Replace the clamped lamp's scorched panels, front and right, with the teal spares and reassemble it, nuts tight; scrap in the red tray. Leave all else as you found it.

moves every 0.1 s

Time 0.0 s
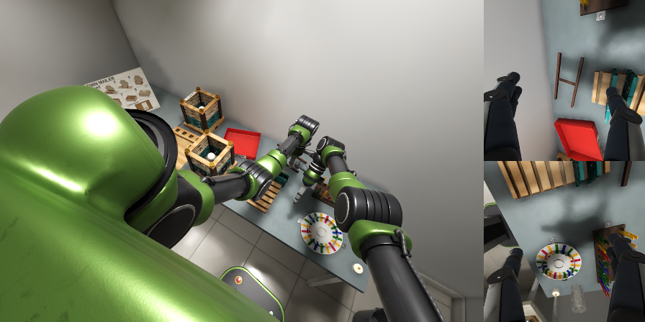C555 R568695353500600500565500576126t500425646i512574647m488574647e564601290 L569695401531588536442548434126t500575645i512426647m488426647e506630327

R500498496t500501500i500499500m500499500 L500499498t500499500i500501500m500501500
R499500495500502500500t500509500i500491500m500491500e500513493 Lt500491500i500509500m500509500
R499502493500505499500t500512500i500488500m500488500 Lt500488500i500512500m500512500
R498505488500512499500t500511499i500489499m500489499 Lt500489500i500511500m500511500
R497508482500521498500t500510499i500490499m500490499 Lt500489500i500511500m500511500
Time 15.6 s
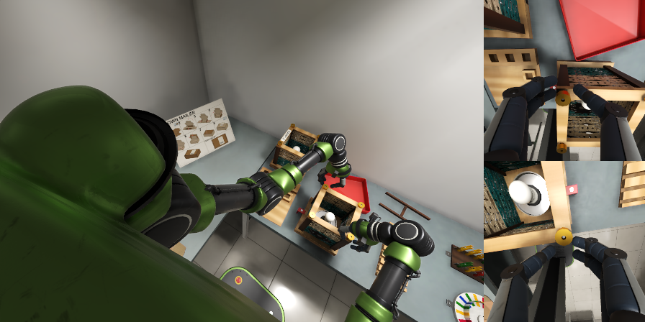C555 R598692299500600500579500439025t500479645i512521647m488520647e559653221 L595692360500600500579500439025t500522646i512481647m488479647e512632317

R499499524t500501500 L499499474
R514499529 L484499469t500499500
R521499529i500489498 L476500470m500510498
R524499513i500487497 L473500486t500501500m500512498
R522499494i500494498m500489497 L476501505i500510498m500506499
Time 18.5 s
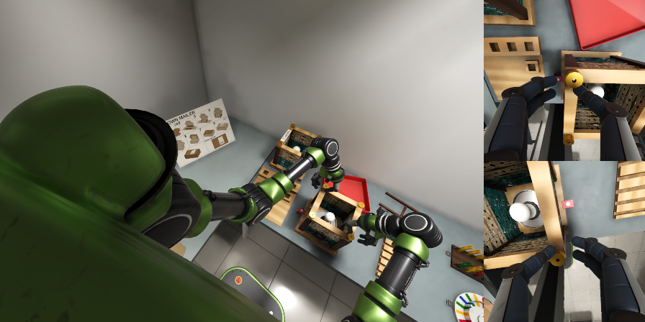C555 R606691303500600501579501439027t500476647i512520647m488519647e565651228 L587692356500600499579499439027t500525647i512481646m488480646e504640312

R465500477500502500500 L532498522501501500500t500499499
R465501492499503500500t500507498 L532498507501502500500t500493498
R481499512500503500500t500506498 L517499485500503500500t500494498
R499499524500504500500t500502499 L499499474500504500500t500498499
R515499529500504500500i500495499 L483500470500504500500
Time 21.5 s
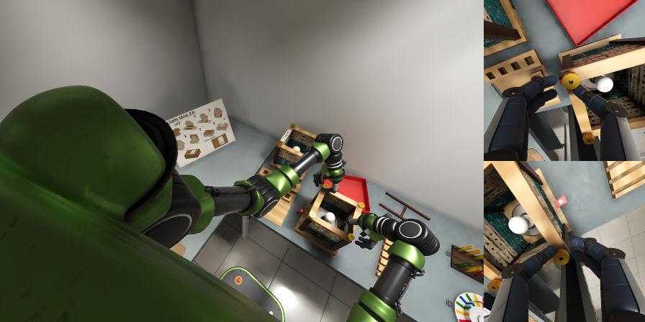C555 R605691301500600501554501416025t500477646i512518647m488519646e561653223 L588692357500600500555500416026t500524646i512481646m488482646e510634316

R464500486500504500500 L534498512500504500500m500498500
R468501503499504500500m500501500 L530498495501504500500
R488500519500504500500 L510499479500504500500t500495499
R508499523500504500500 L490499476500504500500t500499500
R524499522501504500500 L473500477500504500500m500503500
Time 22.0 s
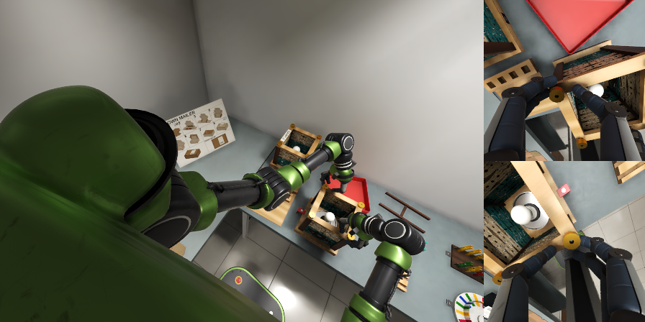C555 R599692304500600500549500413029t500479645i512531649m488519646e556654219 L594691355500600500550500413028t500521645i512481646m488471648e517627319

R531498518501504500500i500489498 L466500482500504500500m500509498
R528498501501504500500i500486497 L470501499500504500500i500501500m500512498
R520497485501503499500m500491498 L481502515499504500500i500509499m500505499
R495500473500503500500i500499500m500489498 L507500527499504500500i500507499m500501500
R472500473500504500500m500496499 L527499526499504500500i500502500
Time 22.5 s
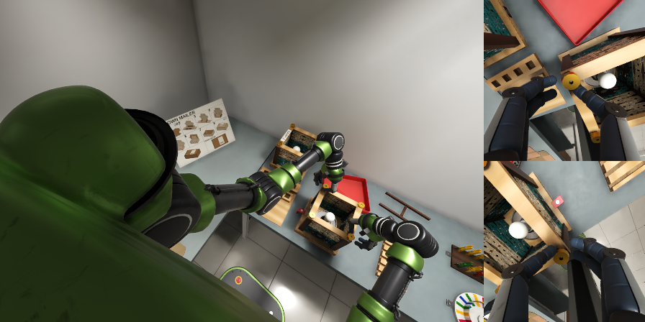C555 R606691302500600500545500411022t500479645i512517646m488520646e559653221 L587692357500600500545500411023t500521646i512480647m488482646e512632318

R463499490500504500500m500499500 L535497507500504500500m500498501
R467500506500504500500i500502500m500501500 L528497491501504500500t500493498m500499500
R489499519500504500500i500501500 L507498477501504500500t500496499m500499500
R510499522500504500500t500501500 L486499477501504500500t500499500
R527499520500504500500 L470500480500504500500
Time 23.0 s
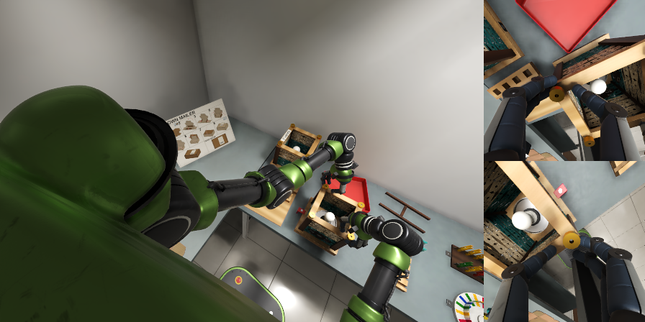C555 R599692304499600500538500408029t500479645i512531649m488520646e556654219 L594691354500600501539501408028t500521645i512481647m488471648e519626320

R533498514501504500500i500490498 L465501486499504500500m500510498
R528498497501504499500i500486497m500499500 L471501502499504500500m500512498
R518497482501503499500m500490498 L483501517499504501500i500510498m500505499
R493500474500503500500i500498500m500488498 L508499526500504500500i500508498m500501500
R471500476500503500500i500502501m500496499 L528499523500504500500i500502499m500499500
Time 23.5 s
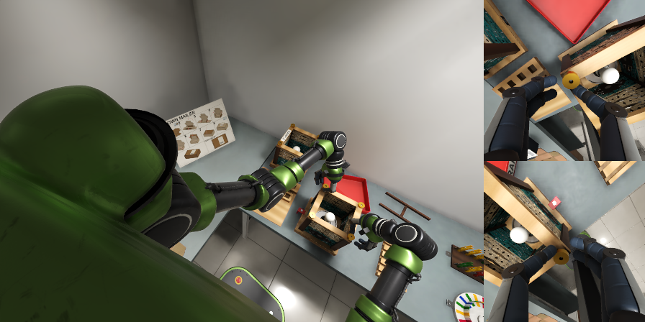C555 R606691301500600500534500406022t500479646i512517646m488520647e558654220 L587692357500600500534500406023t500521646i512481647m488482646e514630319

R464499493500504500500m500499500 L534498505500504500500m500498500
R467501510499504500500m500501500 L527497488501503500500t500493498i500499500
R495499522500504500500t500506498i500501500 L500498475501504500500
R525499524500504500500t500502500 L471499474501504500500
R535498513501504500500 L462500486500504500500
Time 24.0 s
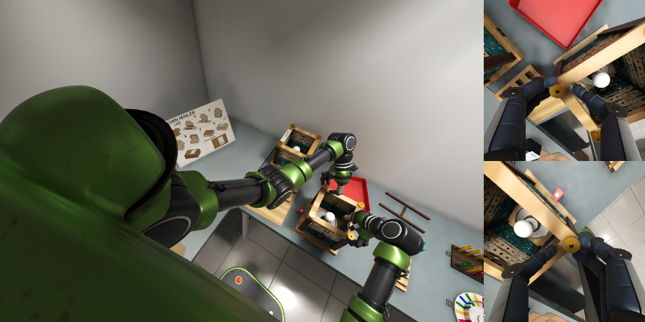C555 R601692305499600499527500404028t500480645i512527648m488523647e556654219 L592691354500600501528501404028t500521645i512476647m488474647e519626320

R524498497501503500500t500499500i500489497 L473500503499504500500m500509498
R508499490501503499500 L493502510m500505499
R491502490i500498500m500491498 L510502510i500507498m500502500
R487502495i500500501m500493499 L514501504t500500501i500503500m500500501
R489501497i500501501m500495499 Li500501500
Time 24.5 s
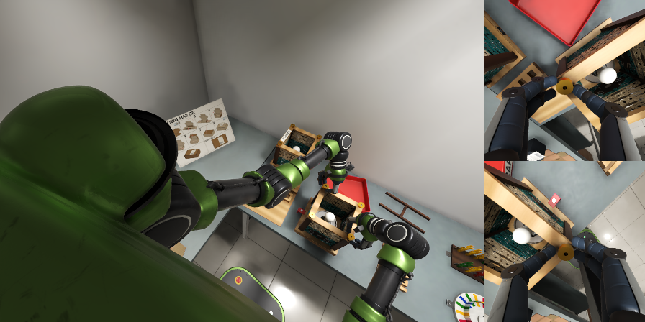C555 R603692302500600500524500403024t500479645i512519647m488520647e556654218 L591692356499600500525500403023t500521645i512481646m488480647e517626320

Li500499500
Li500499500
R498499500
hold
Rm500499500 L501499502
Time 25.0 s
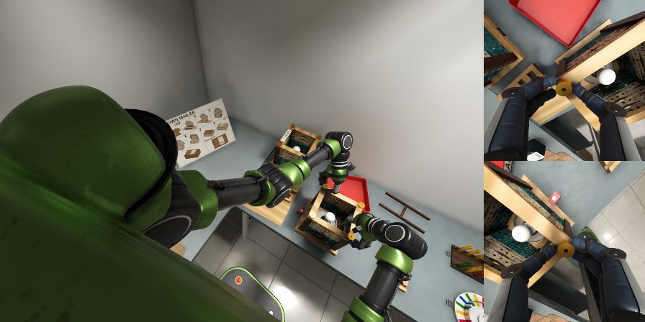C555 R602692302500600500524500403023t500479645i512520647m488518646e555654217 L591692356500600500525500403023t500521646i512480646m488480647e518626321

Rm500499500 L508499510
Rm500501500 L515498514
L518498502
L514498486t500500499
Rm500501500 L498499477
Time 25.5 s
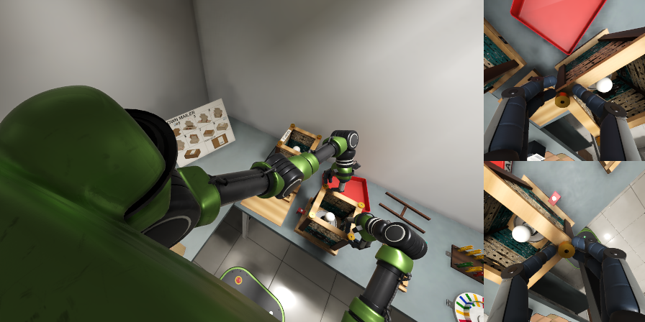C555 R602692302500600500524500403023t500479645i512520647m488519646e555654217 L597692356499600500525500403024t500521646i512480646m488480647e524618324

L480498479
Rm500501500 L465499484m500502499
L462500491m500509497
L471499506m500511497
L487500519i500509498m500504499
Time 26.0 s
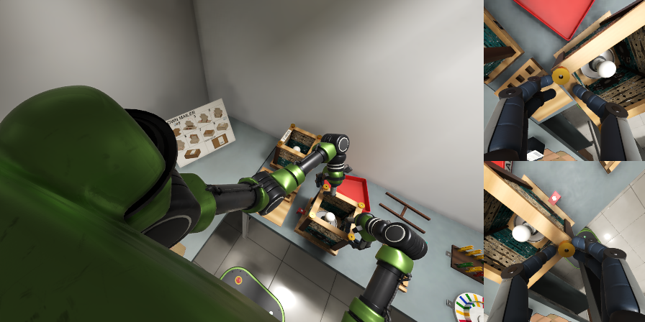C555 R602692302500600500524500403024t500479645i512520647m488520646e556654217 L587691354500600500525500403025t500521645i512477647m488481646e514631317

L512499524500500500500i500507499m500501500
L531500521i500502500m500499501
L536499503
L529498488t500493499i500499500m500499500
L508499478
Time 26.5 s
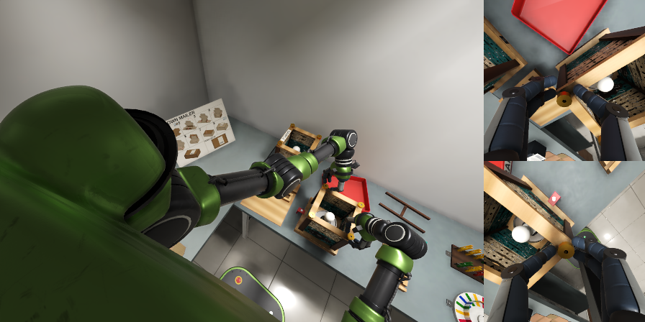C555 R602692303500600500524500403024t500479645i512520647m488520646e555654217 L597692357500600500525500403024t500522645i512481647m488480647e523618324

L486498477t500498500
L469498483
L461499487t500501500m500506499
L471499498m500511498
L486501508i500508499m500506499
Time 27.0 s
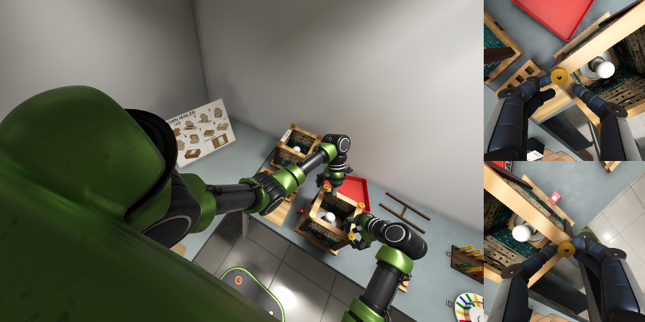C555 R602692302500600500524500403024t500479645i512520647m488520646e556654217 L587691353500600500525500403026t500521645i512476647m488480647e514631317

L505500512i500509498m500501500
L515501509i500504499
L514502504i500501500
L508501500
hold
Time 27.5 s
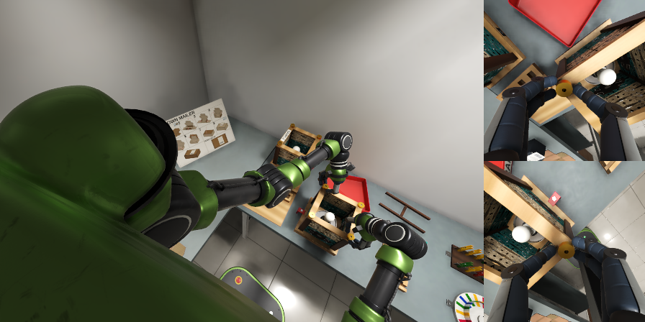C555 R602692302500600500524500403024t500479645i512520647m488520646e555654217 L591692356500600500525500403024t500521645i512481647m488481647e518626320

hold
hold
hold
Rt500505500i500494499m500496500 Lt500495500i500506500m500505500
hold
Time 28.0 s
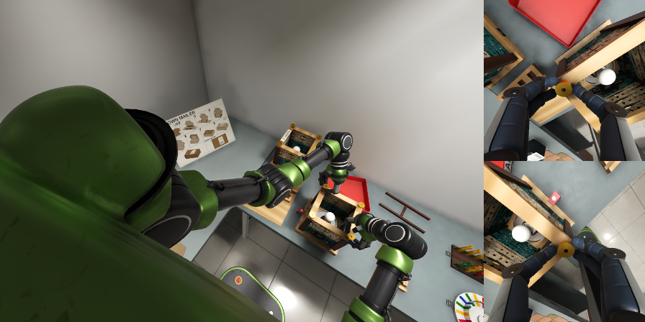C555 R602692303500600500524500403020t500481645i512518647m488519646e555654218 L591692356500600500525500403020t500519645i512482647m488483647e518626320

Ri500494500m500496500 Lt500495500i500506500m500505500
Ri500501500m500501500 Lt500501500i500500499m500506500
Rt500506498i500495498m500496499 Lt500494497i500506497m500505498
Rt500513495i500490496m500490497 Lt500486494i500512495m500509496
Rt500518491i500484493m500485494 Lt500480491i500517494m500514494
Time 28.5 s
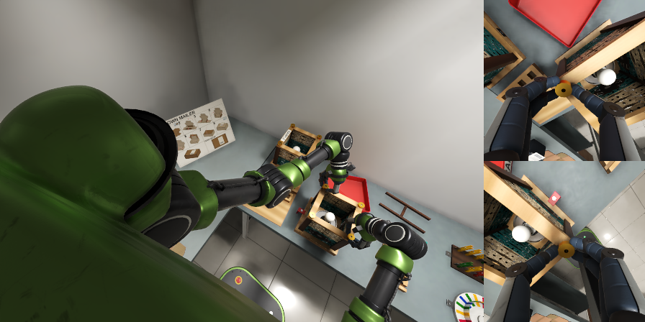C555 R602692302500600500524500403015t500485645i512516646m488517646e555654217 L591692356500600500525500403015t500517645i512485646m488486647e518626320

Rt500517492 Li500515494m500514494
R499499499500498500500i500484494m500486495 L499498499500498500500t500483493
R499498499500494500500 L499498499500494500500i500515494
R499498499500488500500 L499498499500488500500
R499497499500480500500t500517493 L499498499500479500500
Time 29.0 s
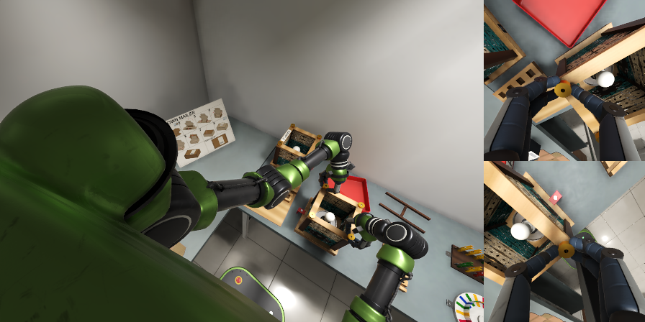C555 R602692302500600500532500405014t500485644i512516646m488516646e556654218 L591692356500600500533500406014t500516644i512485646m488486646e517627320

R499496499501473500500 L499497499500471500500
R499495499501468500500 L499496499500467500500
R499494499501466500500 L499495499500466499500
R501492500500467499500i500482493m500490496 L500493499500468499500
R500491500500472500500 L499491499500473499500
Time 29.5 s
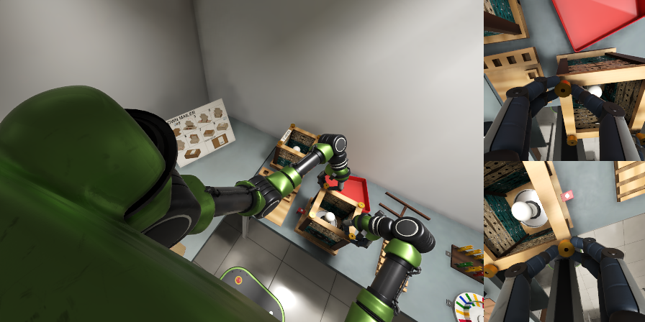C555 R602690302500600500570500428014t500484645i512517647m488514646e560653223 L592690356500600500572500430014t500516644i512485646m488486646e511634316

R500487500500480500500 L498485499500482500500
R504484499500491500500 L491483499500491500500
R512483498501502501500t500513494i500485494m500492497 L478484498500497499500
R524489495501511501500t500512496i500486495m500494498 L462494497499501499500
R538502492501518502500 L448508496499502499500
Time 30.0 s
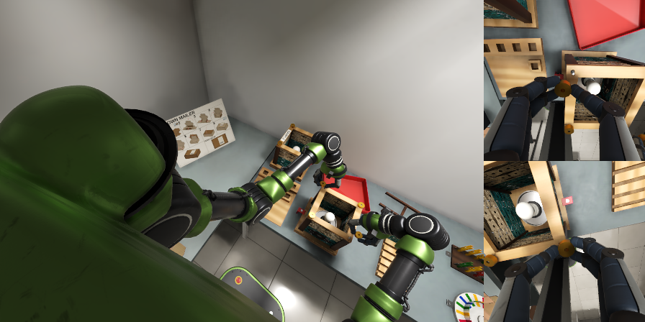C555 R607685302499600501573502432015t500484645i512517647m488515646e564652226 L584685355501600499579499439014t500516644i512485646m488486646e504639312

R546518491501522501500 L442522495499503499500
R548534492500523501500 L442534494
R544546494500523500500t500514494i500485494m500492497 L445543493500502500500
R539554496499522499500t500516493i500483493m500490496 L449549492500502501500
R535558498499521499500t500518492i500482493m500489496 L451552491
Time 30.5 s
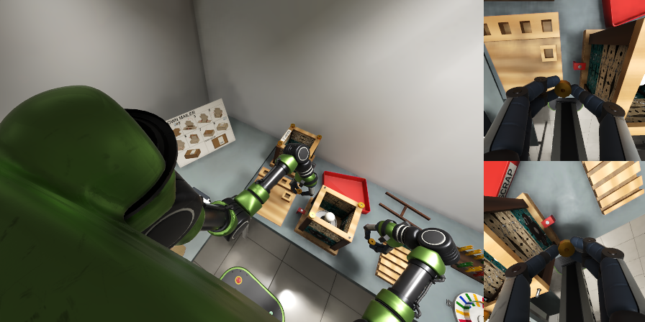C555 R625701300498600502547502412014t500485645i512517647m488515646e569651226 L561701353502600499577498436014t500516644i512485646m488486646e488649303

R531560499499520498500 L454554490501502501500
R528562499499519498500 L456555489501502501500m500515493
R525563500499518498500i500481492 L457557490501502501500
R522561500500517498500 L461556491
R517554500500514499500 L467553492501501501500
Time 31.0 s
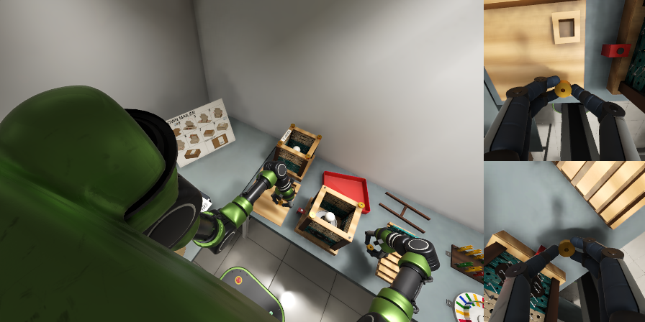C555 R637727300499600500523501403014t500485645i512517647m488515646e576648230 L544725349500600499575499434014t500516644i512485646m488486646e477653295

R511545499500511499500 L476546493
R506535499500507499500 L485537496
R503527499 L492529497
R500521500 L496522499
R500515500 L498516499
